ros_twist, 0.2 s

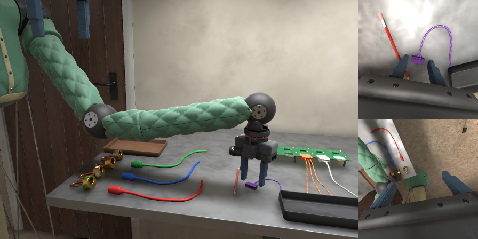R 618 -175 423, 0 0 -100, 0 -100 0, 110. L 976 132 27, 0 0 -100, 92 -39 0, 46. Camera 1017 -617 401, -33 91 -26, 94 34 1

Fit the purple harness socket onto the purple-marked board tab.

right_twist: {linear: {x: 0.000, y: 0.000, z: 0.000}, angular: {x: 0.00, y: 0.00, z: 0.00}}
right_gripper: {position: 0.110}
left_twist: {linear: {x: -0.001, y: 0.002, z: -0.039}, angular: {x: 0.01, y: 0.01, z: -0.01}}
left_gripper: {position: 0.046}
